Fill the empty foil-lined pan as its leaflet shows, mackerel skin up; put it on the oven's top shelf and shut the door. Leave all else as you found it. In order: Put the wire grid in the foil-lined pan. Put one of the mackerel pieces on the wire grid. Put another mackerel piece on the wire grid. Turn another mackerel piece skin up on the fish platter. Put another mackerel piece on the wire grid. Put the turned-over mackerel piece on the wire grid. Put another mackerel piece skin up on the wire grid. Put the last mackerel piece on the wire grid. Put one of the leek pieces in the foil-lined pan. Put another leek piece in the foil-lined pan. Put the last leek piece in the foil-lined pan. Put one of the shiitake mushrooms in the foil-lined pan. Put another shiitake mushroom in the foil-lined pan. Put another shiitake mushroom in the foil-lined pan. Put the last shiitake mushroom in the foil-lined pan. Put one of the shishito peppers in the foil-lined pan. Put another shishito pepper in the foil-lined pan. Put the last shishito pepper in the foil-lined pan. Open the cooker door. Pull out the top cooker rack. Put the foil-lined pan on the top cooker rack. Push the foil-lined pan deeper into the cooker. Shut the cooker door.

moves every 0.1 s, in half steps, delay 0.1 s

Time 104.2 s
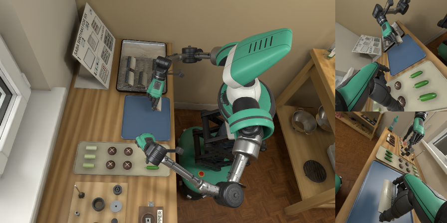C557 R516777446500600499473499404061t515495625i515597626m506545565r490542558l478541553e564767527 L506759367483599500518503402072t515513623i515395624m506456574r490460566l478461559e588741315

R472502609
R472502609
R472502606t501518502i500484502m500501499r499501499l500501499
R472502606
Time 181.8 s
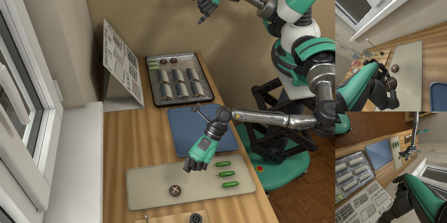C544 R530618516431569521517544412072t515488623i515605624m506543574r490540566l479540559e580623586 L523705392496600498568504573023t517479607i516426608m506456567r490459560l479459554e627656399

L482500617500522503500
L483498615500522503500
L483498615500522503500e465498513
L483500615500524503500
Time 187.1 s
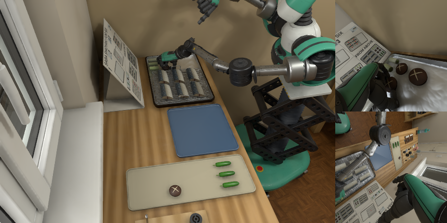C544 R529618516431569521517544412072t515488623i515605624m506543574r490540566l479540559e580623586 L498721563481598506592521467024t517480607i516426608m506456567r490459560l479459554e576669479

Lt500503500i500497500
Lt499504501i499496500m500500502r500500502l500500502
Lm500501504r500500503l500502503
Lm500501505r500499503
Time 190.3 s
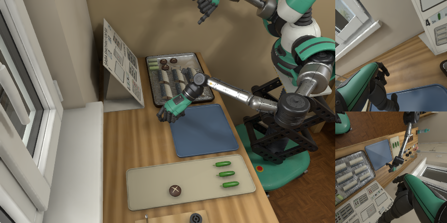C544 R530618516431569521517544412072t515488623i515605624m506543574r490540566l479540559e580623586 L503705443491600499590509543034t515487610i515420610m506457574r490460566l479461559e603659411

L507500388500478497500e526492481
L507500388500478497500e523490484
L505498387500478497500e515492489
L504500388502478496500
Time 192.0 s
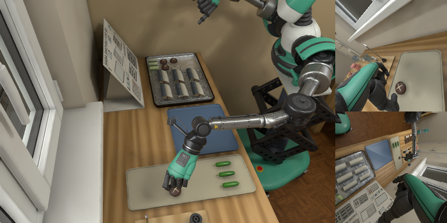C544 R530618516431569521517544412072t515488623i515605624m506543574r490540566l479540559e580623586 L506705374499600498561502579034t515487610i515420610m506457574r490460566l479461559e606657409

hold
L500504500
L499526499
L499550499501500501500
L499562499
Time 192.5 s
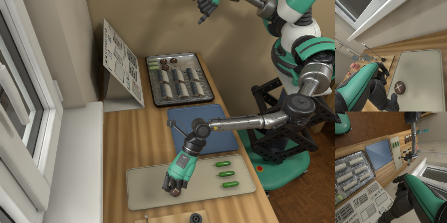C544 R530618516431569521517544412072t515488623i515605624m506543574r490540566l479540559e580623586 L505709373499600498561502579034t515487610i515420610m506457574r490460566l479461559e606658409

L499562499
L500552500
L501536501
L501518501
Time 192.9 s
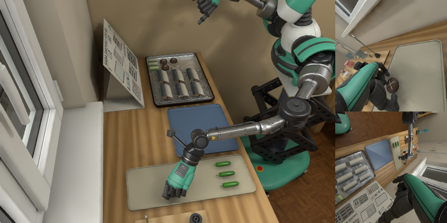C544 R529618516431569521517544412072t515488623i515605624m506543574r490540566l479540559e580623586 L505720373499600499561502579034t515487610i515420610m506457574r490460566l479461559e605662410

hold
hold
Lt501497497i501503497
Lt502492497i502508497
Lt502491498i501505499
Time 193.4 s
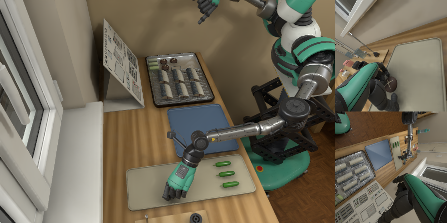C544 R530618516431569521517544412072t515488623i515605624m506543574r490540566l479540559e580623586 L505722373499600499561502579033t515486609i515421609m506457574r490460566l479461559e605663410

Lt500496499i500502499m500500499r500500499
Lt500496499i500504499m500500497r500500497l500500497
Li501505498l501500497
L500494500t500498499m500500497r500500497
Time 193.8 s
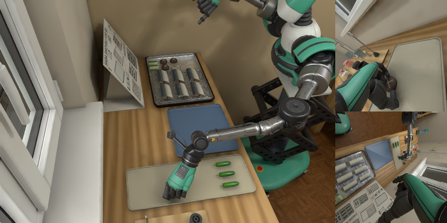C544 R530618516431569521517544412072t515488623i515605624m506543574r490540566l479540559e580623586 L505722373499600499561502579024t516480607i516426607m506457572r490460564l479461558e605663410

L500472500t500497499m500500497r500500497l500500498
L501444504m500500497l500500498
L502422523500504500500t500495499i500504499m500500497r500500497l500499498
L502418550500508503500t500494499i500506499m500500497l501499498e519470482
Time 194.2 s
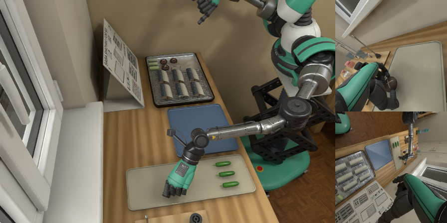C544 R529618516431569521517544412072t515488623i515605624m506543574r490540566l479540559e580623586 L505717374499600499561502579023t516480606i517427607m506457568r490460561l479461555e606661409

L503442578500516503500e528476480
L504472599500522503500t501494499m500500497r499499498l500499498
L503494611500524503500
L503500613500524503500
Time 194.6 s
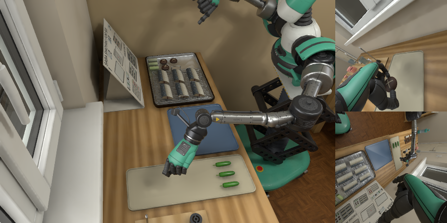C544 R530618516431569521517544412072t515488623i515605624m506543574r490540566l479540559e580623586 L506705388496600498568504573023t516479606i516427608m506456565r490459558l479460553e611657405

L503500613501524501500i501506498m500499499r500499499l500499499
L503500613501524501500
L503500613500524503500e494498503
L505500612500524503500r500499499e493496504
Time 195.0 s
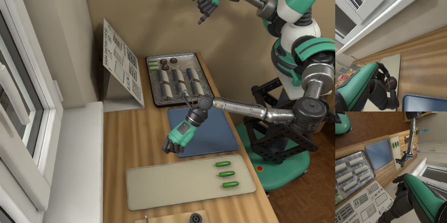C544 R530618516431569521517544412072t515488623i515605624m506543574r490540566l479540559e580623586 L506705410494600499579506561023t517479607i516427608m506456563r490458557l478458551e613658404

L503498613500524503500e485498508
L505500612500524503500
L503500613500524503500
L505498612500524503500
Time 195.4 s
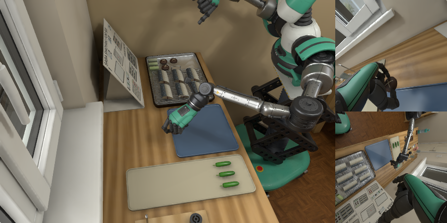C544 R530618516431569521517544412072t515488623i515605624m506543574r490540566l479540559e580623586 L507705433491600499588508546023t517479607i517427608m506456563r490458556l478458551e610658406

L503498613500524503500
L505500612500524503500e466502522
L505500612500524503500e465502527
L503498611500524503500e463502528
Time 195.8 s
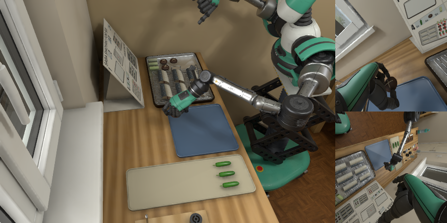C544 R530618516431569521517544412072t515488623i515605624m506543574r490540566l479540559e580623586 L508705456489599500595510531023t517479607i517427608m506456563r490458556l478458551e604659410

L505498612500524503500e460502534
L505502612500524503500e460504536
L502498612501524504500e460502539
L503498611500524503500
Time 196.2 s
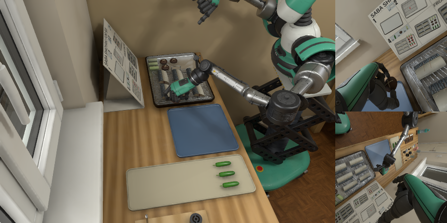C544 R529618516431569521517544412072t515488623i515605624m506543574r490540566l479540559e580623586 L509705479487599501598512514023t517479607i517427608m506456563r490458556l478458551e596660416

L505498612500524503500
L505498612501524504500
L505500612501524504500
L503498611498524504500e463500561
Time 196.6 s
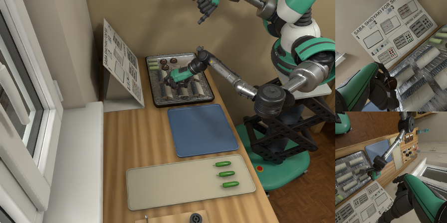C544 R529618516431569521517544412072t515488623i515605624m506543574r490540566l479540559e580623586 L510704499486599503599514500023t517479607i517427608m506456563r490458556l478458551e588661426

L503498611498524504500e464496565
L506498611501524504500e467498565
L506500611501524504500e470504568
L503498611501522504500e472504574
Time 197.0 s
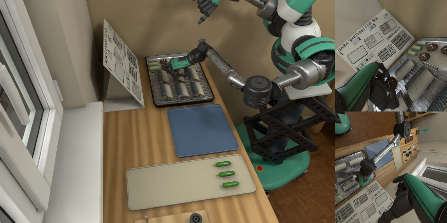C544 R530618516431569521517544412072t515488623i515605624m506543574r490540566l479540559e580623586 L510704521484599505597517483023t517479607i517427608m506456563r490458556l478458551e580661439

L503496611500524506500e477502578
L506498611498524504500e481502580
L506500611498524504500e485502581
L504506605501522504500t499495499e489504580
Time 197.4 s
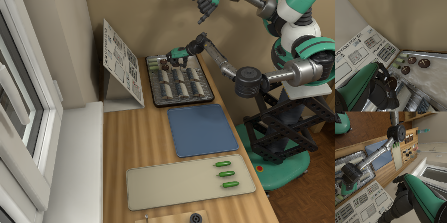C544 R529618516431569521517544412072t515488623i515605624m506543574r490540566l479540559e580623586 L511704547483598508592519465023t517479607i517427608m506456563r490458556l478458551e575661455

L502526579501516504500
L501542548501510501500
L502534520501504501500
L501514504
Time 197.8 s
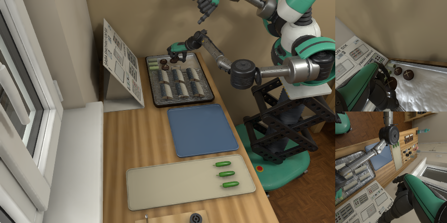C544 R530618516431569521517544412072t515488623i515605624m506543574r490540566l479540559e580623586 L512709564482598510587520454023t516479607i517427608m506456563r490458556l478458551e574664468

hold
hold
hold
hold
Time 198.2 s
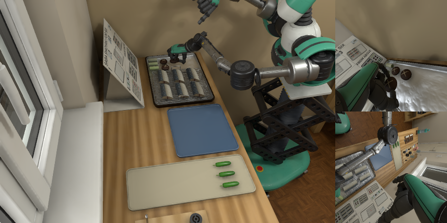C544 R530618516431569521517544412072t515488623i515605624m506543574r490540566l479540559e580623586 L512711565482598510586521454023t516479607i517427608m506456563r490458556l478458551e574665469

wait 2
L500502500
L500518500
L500534500
L501538499
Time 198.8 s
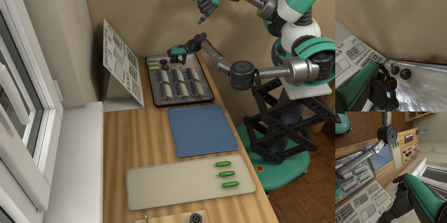C544 R530618516431569521517544412072t515488623i515605624m506543574r490540566l479540559e580623586 L512713565482598510586521454023t516479607i517427608m506456563r490458556l478458551e575666469

L501532499
L501528499
L501526501t500496499i501505498
L501514501t500499500i500502500
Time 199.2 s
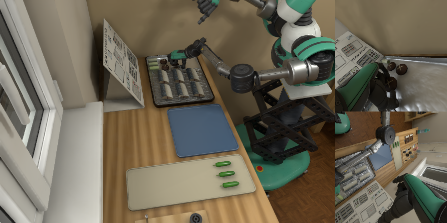C544 R529618516431569521517544412072t515488623i515605624m506543574r490540566l479540559e580623586 L512720565482598511586521454023t516479607i517427608m506456563r490458556l478458551e575669469

Lt500501500i500499500
L500500497t499502500
Lt499502500i500498500
Lt498503500i499497500
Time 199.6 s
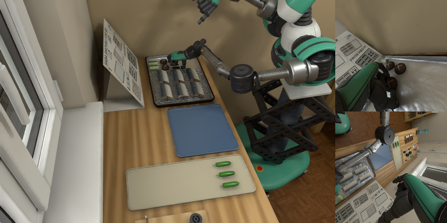C544 R529618516431569521517544412072t515488623i515605624m506543574r490540566l479540559e580623586 L512721565482598510586521454025t517480607i516426608m506456563r490458556l478458551e576670470

Lt497506501i499496500m500500502r500501501l500501501
Lm500501506r500503503l500500503
Lt499506501m500502507r500502506l500502505
Lm500501507l500501503
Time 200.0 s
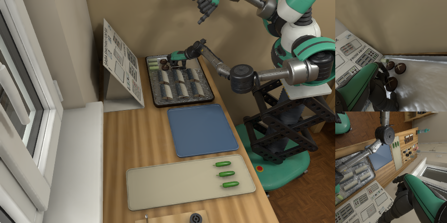C544 R529618516431569521517544412072t515488623i515605624m506543574r490540566l479540559e580623586 L512721565482598510586521454030t515484607i516422608m506456566r490459558l478459552e576670469

L500498500m500500505r500500503l501502504
L500482500t500503500r500500502e496484498
L501462499m500499502r500500502l501501503
L499438499t500501500r500500502
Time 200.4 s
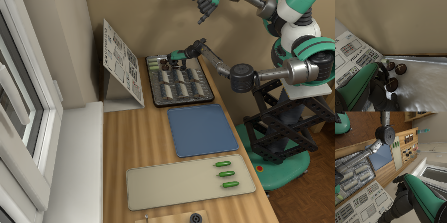C544 R529618516431569521517544412072t515488623i515605624m506543574r490540566l479540559e580623586 L512719565482598510586521454033t515487608i516422608m506457573r490460563l479461558e575669469

L501428501t500498500r500500502
L501432501
L501448501t500498500
L500470500
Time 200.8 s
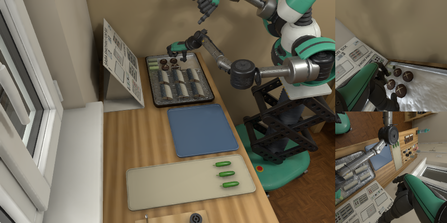C544 R530618516431569521517544412072t515488623i515605624m506543574r490540566l479540559e580623586 L512707565481598510586521454032t515486608i516422608m506456574r490460565l479461559e574664468

hold
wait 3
Lt501501502i500498504
Lt502506509i499491512
Lt503515514i499482515
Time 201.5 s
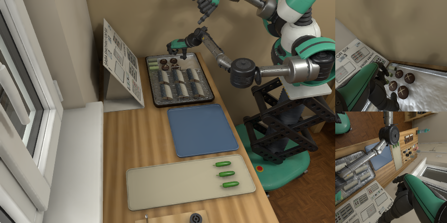C544 R530618516431569521517544412072t515488623i515605624m506543574r490540566l479540559e580623586 L512704565482598510586521454032t516485608i516421609m506456574r490460565l479461559e574662468

Lt498522512i500478510
Lt500519506i501488504
Lt499511501i501493500
Lt499504499
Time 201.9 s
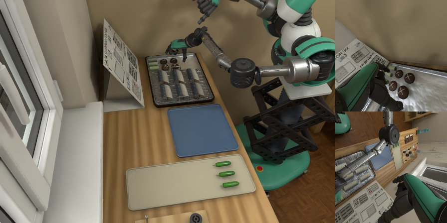C544 R529618516431569521517544412072t515488623i515605624m506543574r490540566l479540559e580623586 L512704565482598510586521454066t516508624i515397624m506456574r490460565l479461559e574662468

hold
hold
hold
L505498479t500490502i500505502
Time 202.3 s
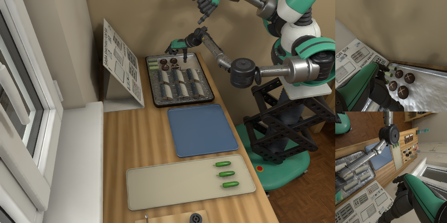C544 R530618516431569521517544412072t515488623i515605624m506543574r490540566l479540559e580623586 L512704565482598510586521454072t515512623i515394624m506456574r490460565l479461559e574662468

L509498457t500484502i500511502e502494455
L512498424t500484501i500511501e506492424
L517498406t500489500i500511500
L521500392t500490500i500511500
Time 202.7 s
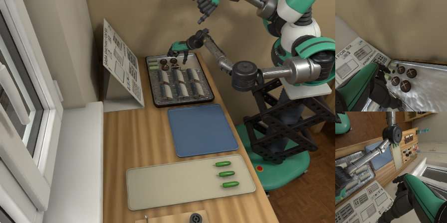C544 R529618516431569521517544412072t515488623i515605624m506543574r490540566l479540559e580623586 L513703557481598510586521454052t515497625i515405626m506456574r490460565l479461559e575661460

L522498391t500487500i500512500
L521498389t500487500i500512500e539494400
L522498391t500490500i500512500e544490406
L524498389t500502500i500501500e553492406
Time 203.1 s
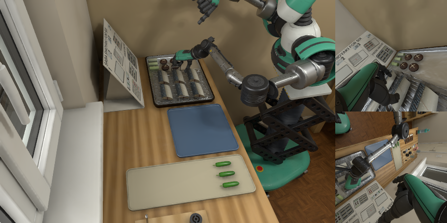C544 R529618516431569521517544412072t515488623i515605624m506543574r490540566l479540559e580623586 L517703535481598511586522454030t515483625i515419625m506456574r490460565l479461559e581662439

L524498389t500497499i500505499m500500499r500499499l500499499e559494411
L522498388t500499500i500503500m500501500r500500501l500500501e566492415
L522498391t500496500i500505500r500500501l500500501e573490420
L525498391t500501500i500501500m500500501
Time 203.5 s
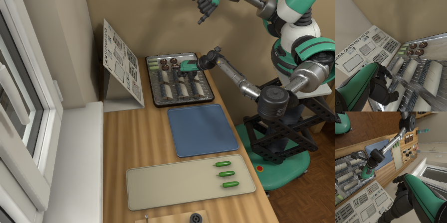C544 R529618516431569521517544412072t515488623i515605624m506543574r490540566l479540559e580623586 L522703512481598510586521454023t515479624i516426625m506456574r490460565l479461559e593660420

L525498391t500495499i500504499m500499500r500500499l500500499
L525498391t499499500i499502500r499500500l501500500
L525498391497502500500t500497500i500502500
L525498391494514500500t500494499i500506499m500500498r500499498l500499498
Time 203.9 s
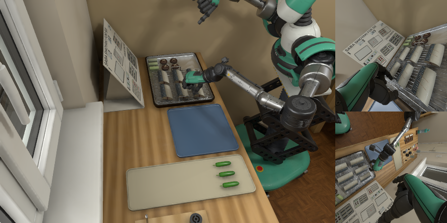C544 R530618516431569521517544412072t515488623i515605624m506543574r490540566l479540559e580623586 L527703490481598510586521454018t515476624i515430625m506456574r490460565l479461559e609659406

L523498392490526498500t500501500i500501500m500500501r501500500l500499500
L523496392490532498500m500500501r500500501l500500501
L523498392489534497500i500497501l500501501
L526498392489534497500
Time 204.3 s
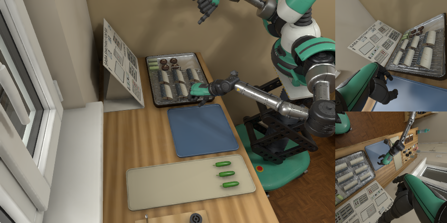C544 R530618516431569521517544412072t515488623i515605624m506543574r490540566l479540559e580623586 L532702468483598508578518441017t515475624i515431625m506456574r490460566l479460559e626656399

L528498394489536497500
L526498392489536497500
L526500392489536497500
L528500394489534497500
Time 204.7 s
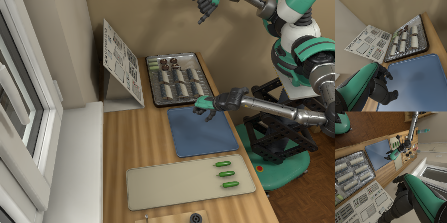C544 R530618516431569521517544412072t515488623i515605624m506543574r490540566l479540559e580623586 L537702446486599504562512422019t515477624i516429626m506456574r490460566l478461560e636655397

L530500394489534497500
L530498394489534497500
L530498394489534494500
L529500395489534494500
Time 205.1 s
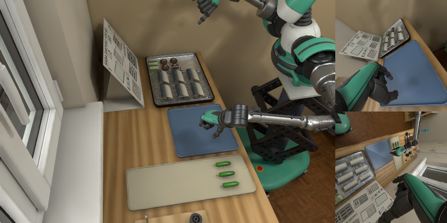C544 R530618516431569521517544412072t515488623i515605624m506543574r490540566l479540559e580623586 L542702427487599501544506411019t515477624i516429626m506456574r490460566l478461560e639654396

L529500401487534495500
L525500418489528497500
L517500441492520497500
L510500469496512496500
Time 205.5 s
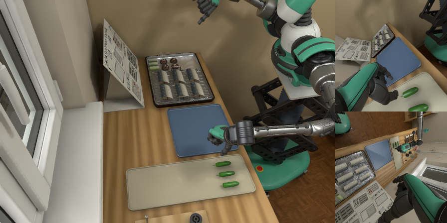C544 R529618516431569521517544412072t515488623i515605624m506543574r490540566l479540559e580623586 L549702404489599496521498402019t515477624i516429626m506456574r490460566l478461560e637655397

hold
L500500500499500499500
hold
hold
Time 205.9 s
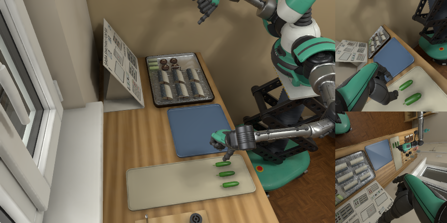C544 R529618516431569521517544412072t515488623i515605624m506543574r490540566l479540559e580623586 L550702400490599495515497401019t515477624i516429626m506456574r490460566l478461560e635655397

L500500500500500500500
L500500500
hold
L506510500
L513534502500504500500
L518554502
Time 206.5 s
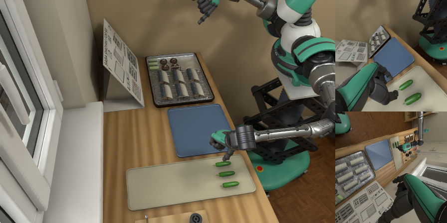C544 R529618516431569521517544412072t515488623i515605624m506543574r490540566l479540559e580623586 L550702400490599495516496401019t515477624i516429626m506456574r490460566l478461560e635655397

L515562502500504500500
L510558499
L504546499
L501530501
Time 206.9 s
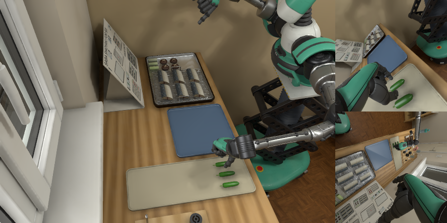C544 R530618516431569521517544412072t515488623i515605624m506543574r490540566l479540559e580623586 L553714401490599495513497401019t515477624i516429626m506456574r490460566l478461560e637656396

L501514501
hold
Li499500500
Lt500494500i499505500
